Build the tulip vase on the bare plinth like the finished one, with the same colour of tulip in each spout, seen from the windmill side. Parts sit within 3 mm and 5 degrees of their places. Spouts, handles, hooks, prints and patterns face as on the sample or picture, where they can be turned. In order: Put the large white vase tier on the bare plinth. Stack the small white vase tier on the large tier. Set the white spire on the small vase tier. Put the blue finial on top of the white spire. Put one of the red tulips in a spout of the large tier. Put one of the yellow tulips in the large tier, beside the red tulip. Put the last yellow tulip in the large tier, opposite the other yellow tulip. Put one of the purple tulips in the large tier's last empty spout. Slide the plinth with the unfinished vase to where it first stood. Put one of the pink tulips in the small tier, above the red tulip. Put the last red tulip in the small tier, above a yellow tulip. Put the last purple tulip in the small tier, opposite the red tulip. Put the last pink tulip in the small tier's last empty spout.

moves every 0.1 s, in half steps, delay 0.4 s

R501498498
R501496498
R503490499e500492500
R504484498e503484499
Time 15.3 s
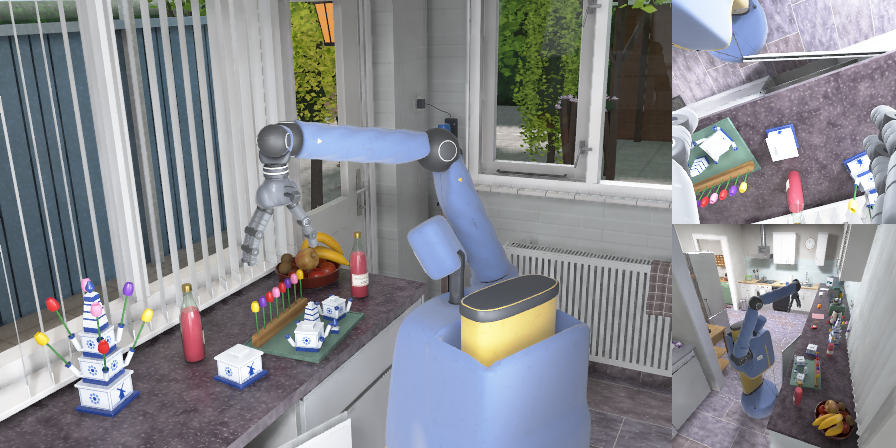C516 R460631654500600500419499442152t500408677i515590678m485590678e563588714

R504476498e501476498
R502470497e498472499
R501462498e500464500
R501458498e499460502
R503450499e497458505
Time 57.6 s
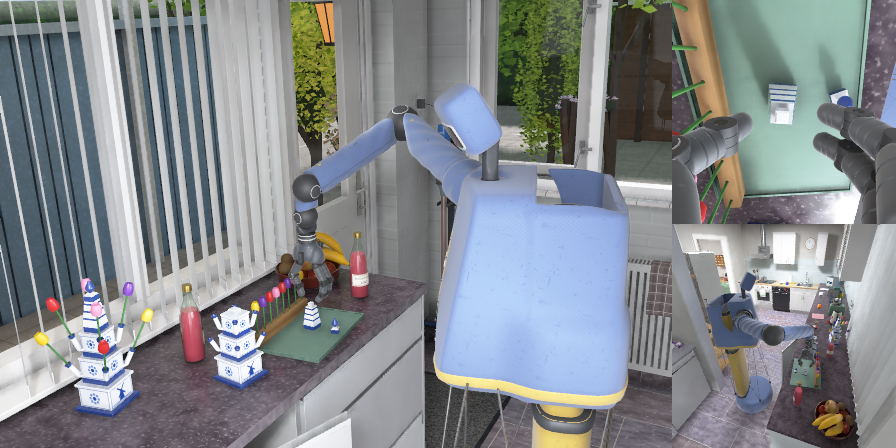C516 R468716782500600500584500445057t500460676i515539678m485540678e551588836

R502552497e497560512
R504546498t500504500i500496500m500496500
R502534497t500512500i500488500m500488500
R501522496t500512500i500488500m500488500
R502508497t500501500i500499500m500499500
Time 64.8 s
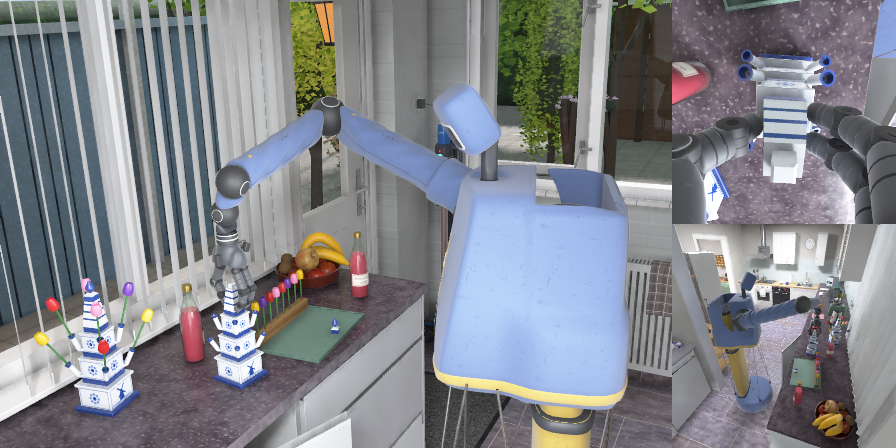C516 R417688707499600501580501440038t500470676i515530678m485530678e491571781

R506432499i500502500
R514458512500502500500t500499500m500501500
R528486526500504500500
R548514544499506497500
R562534555498508496500t500504500i500496500m500496500e536522565
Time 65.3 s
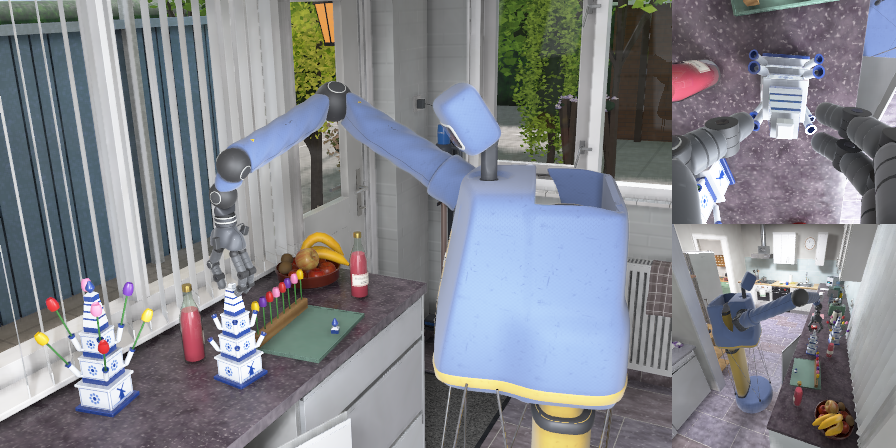C516 R417676707499600500580501441055t500461676i515538678m485538678e496558777

R570548561498508496500t500512500i500488500m500488500e542528574
R571550559498508499500t500512500i500488500
R571554559498510499500t500503500i500497500m500498500
R570556561498510496500t500502500i500498500m500498500
R570556561498508496500t500504499i500497499m500498499e548540568
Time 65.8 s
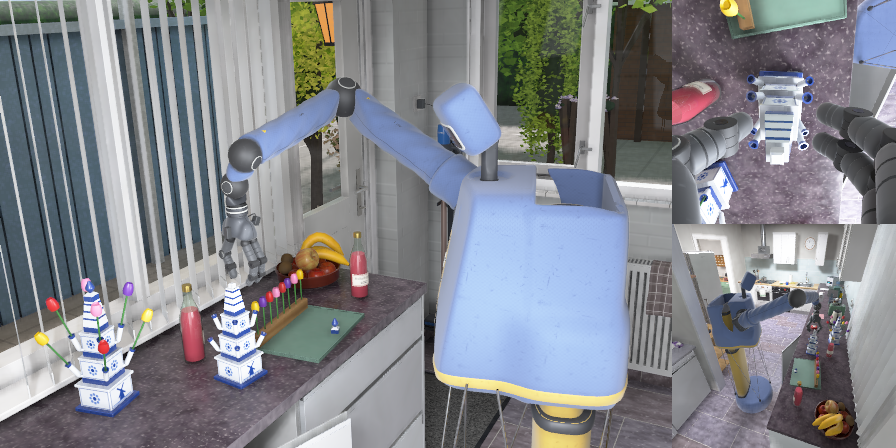C516 R427672717500600500578500437055t500460676i515538678m485538678e504558788

R570554561498508496500t500510497i500493498m500493498e552540566
R572554562499508497500t500501500i500499500m500499500e557542567
R572554562499508497500t500504500i500497500m500497500e559546563
R570556564499508497500t500496501i500502501m500501501e562546563
R569554563498510496500t500497501e565548560
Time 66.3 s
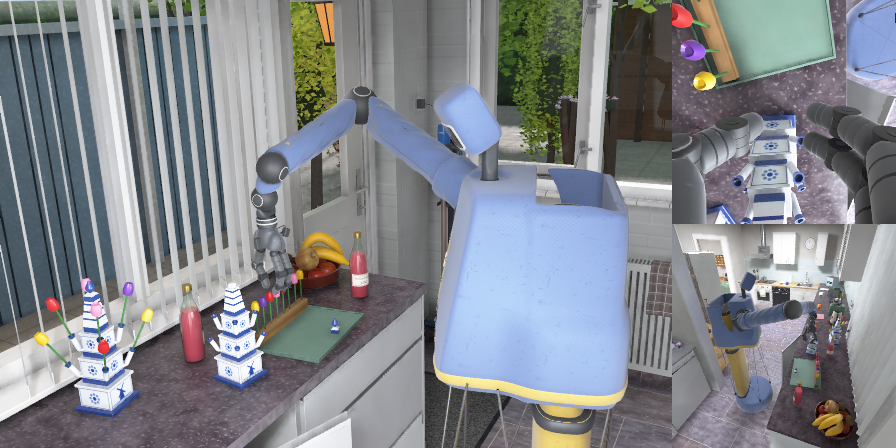C516 R443686732501600497573497432037t500470677i515529678m485529678e517568808

R570554561498510496500m500501501e568548557
R570556561499508497500e570548554
R568556560499508497500e573552553
R569556558499508497500e577554551
R561554553498508499500e570548539
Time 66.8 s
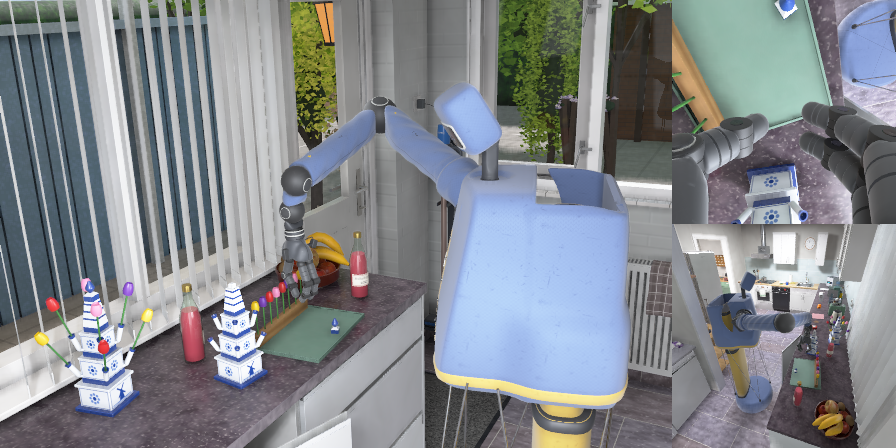C516 R464703751504600495566494426030t500473676i515526678m485526677e534579825

R552550544498506499500e564558538
R534536525e540556527
R519526511501502498500e519542515
Re507524507
R502500497
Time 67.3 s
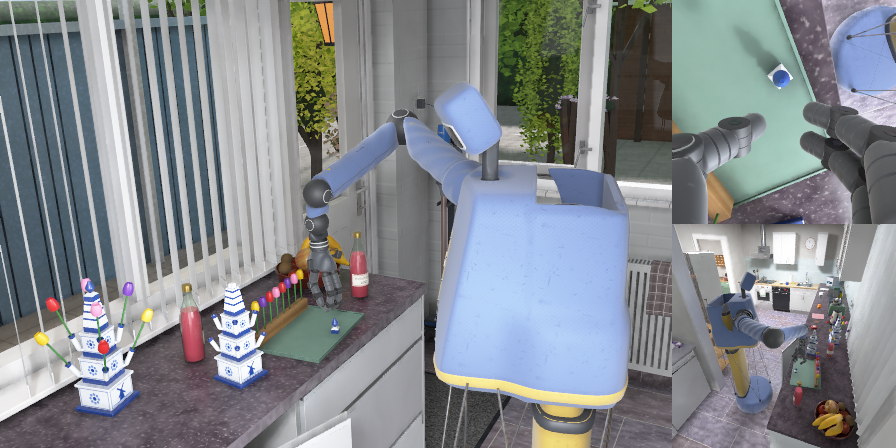C516 R482719768505600492560491421032t500472677i515526678m485527678e553592838

hold
hold
R499510502
R496524502
R498540499
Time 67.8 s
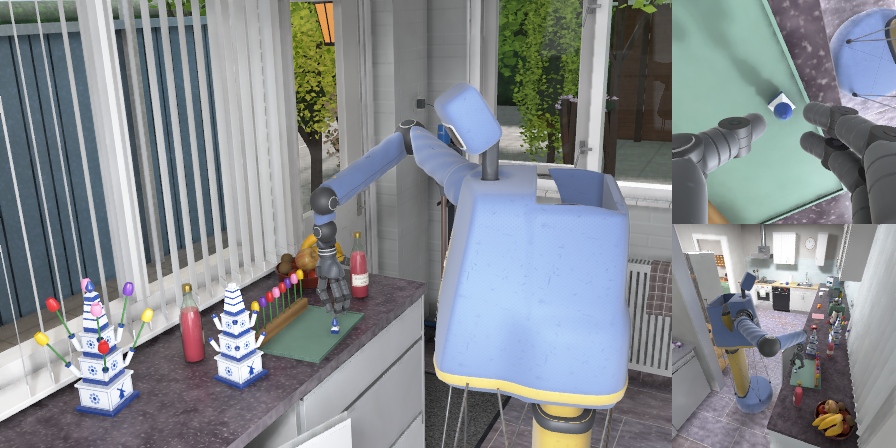C516 R486725772506600492559490420032t500472677i515526678m485527678e558600841

R501548496t500504500i500496500m500496500
R503544495t500505500m500495500
R503528495t500505500i500496500m500495500
R505512496499500502500t500505500i500496500m500495500e510522507
Rt500505500i500496500m500495500
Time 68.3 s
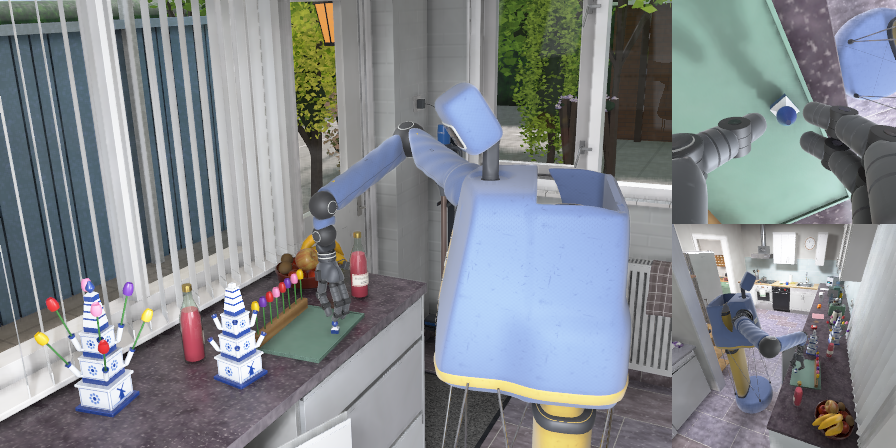C516 R486731772506600492559490420032t500472677i515526678m485527678e557603841

Rt500505500i500496500m500495500
Rt500505500i500496500m500495500
Rt500505500i500496500m500495500
Rt500505500i500496500m500494500
Rt500505500i500495500m500499499
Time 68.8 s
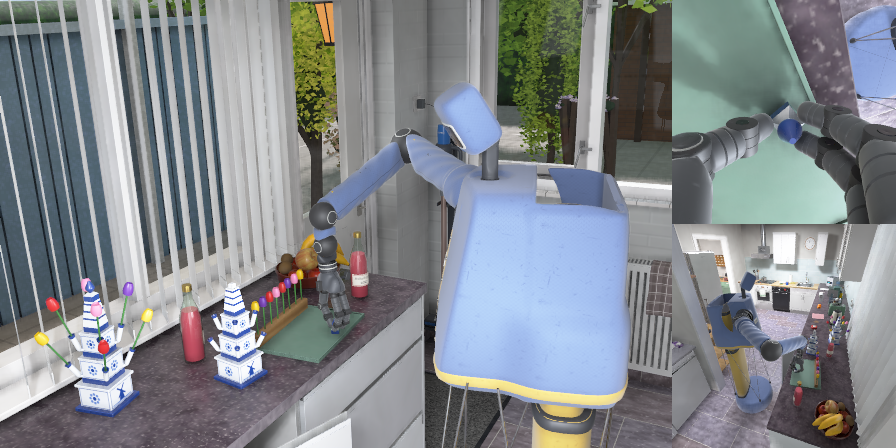C516 R486738772506599492559490420018t500480676i515521678m485520678e556608842

Rt500506500i500500499m500499499
Rt500507499i500500499
Rt500505498i500496499m500495499
Rt500509495i500490497m500490496
R501488498t500511494i500488496m500488495
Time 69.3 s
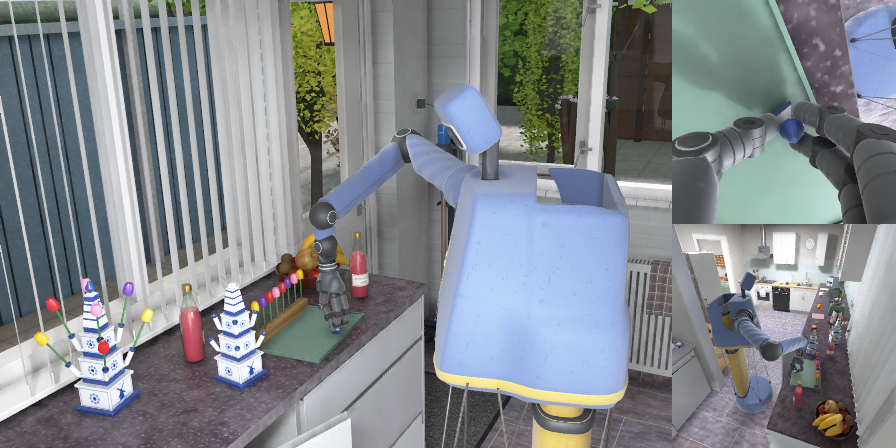C516 R486738772506600492559490420010t500484677i515517679m485516679e556608842

R499472497i500489496m500489496
R492450487500502500500
R481432478500504500500
R466418465500508500500e477460484
R455412456501510498500e459448475
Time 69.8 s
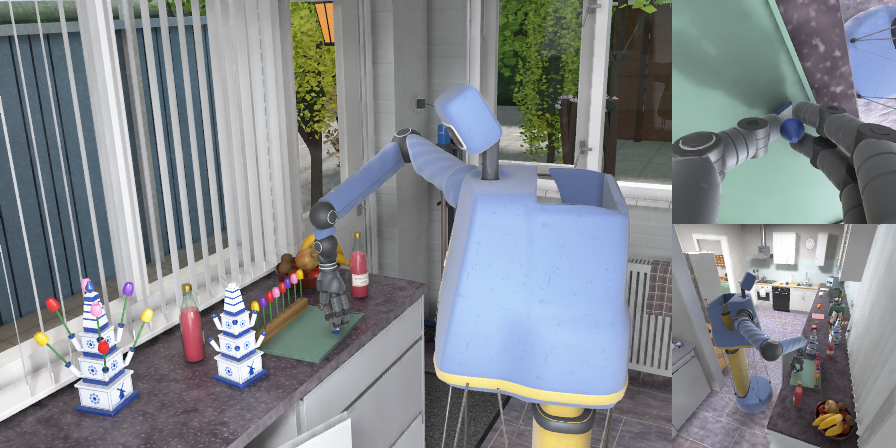C516 R486737772506600492559490420006t500488676i515517679m485516679e556608842

R448414448501510498500t500512495i500488496m500488496e451452472
R446416447500510500500t500513494i500487495m500487495e453454469
R446420447500510500500i500486495
R447420446500512500500
R446422445500512500500
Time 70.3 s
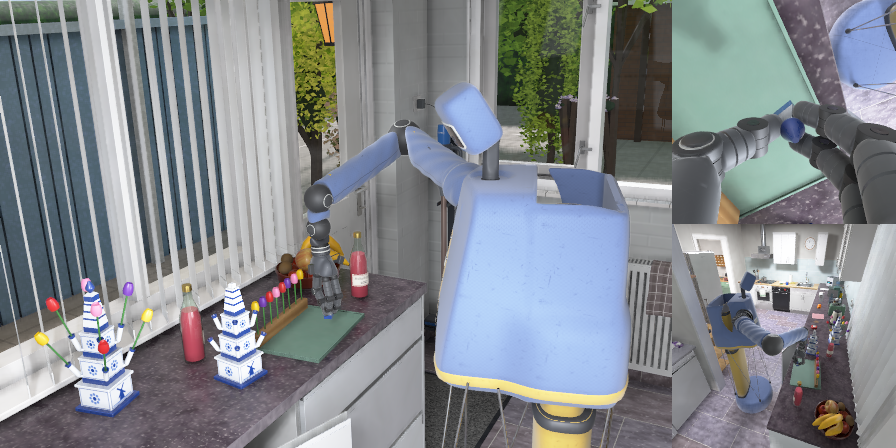C516 R480720766505600492555490417006t500488676i515517679m485516679e551598839

R444424443500512500500e451450458
R442426442500512500500e455426446
R441426441500512500500e456428444
R439428440500512500500e453448447
R439434440500512500500e451466451
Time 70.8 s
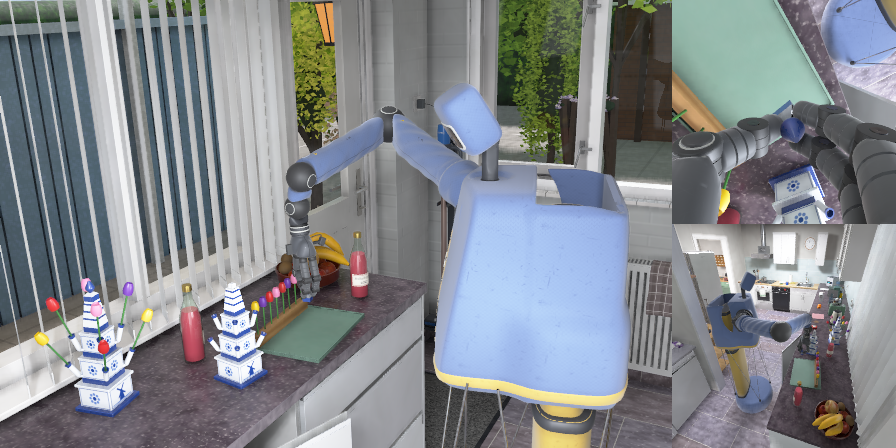C516 R465698752504600491546491412005t500488676i515517679m485515679e538586829

R437438439500512500500e449470447
R435442435499514502500e448474444
R433446431499514502500e451458433
R431452430499514502500e453448423
R430454429500514500500e450462423
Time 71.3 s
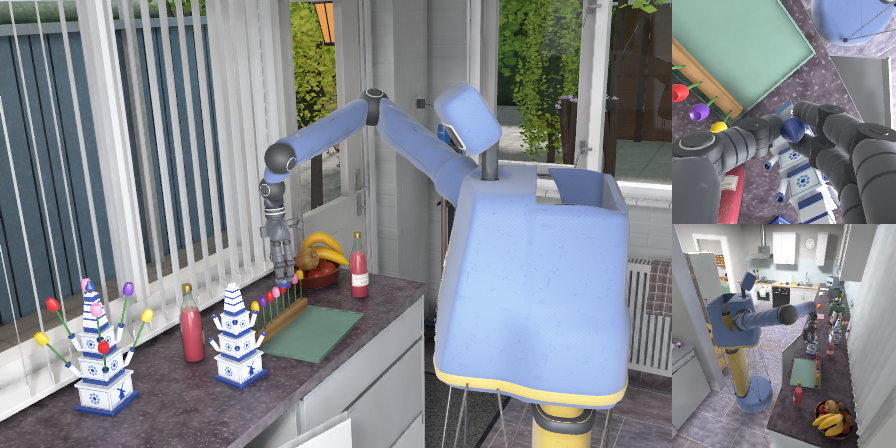C516 R448680737504600491536490407005t500488676i515517679m485515679e524569814

R431460430500514500500e447484431
R439468440501514503500e452494442
R451478451501510503500e461500455
R471494468499506502500e473506472
R487504484499504502500e483510489
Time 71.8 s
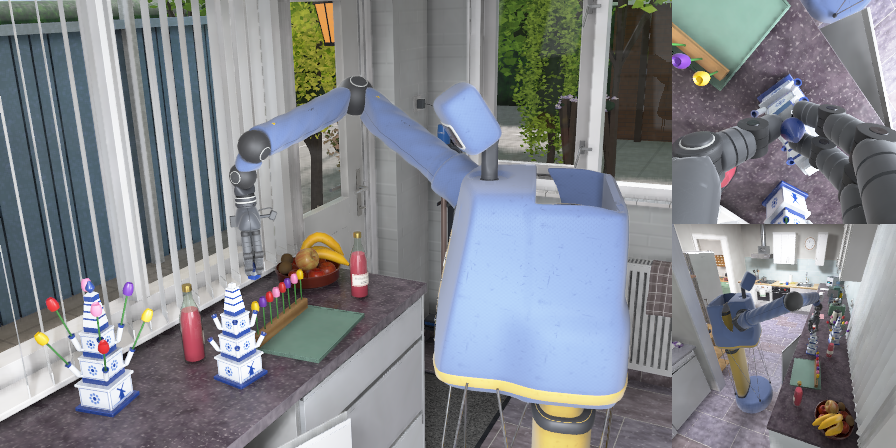C516 R431668721503599490525490404005t500488676i515517679m485515679e510557794

R497504493
hold
hold
hold
R501500496
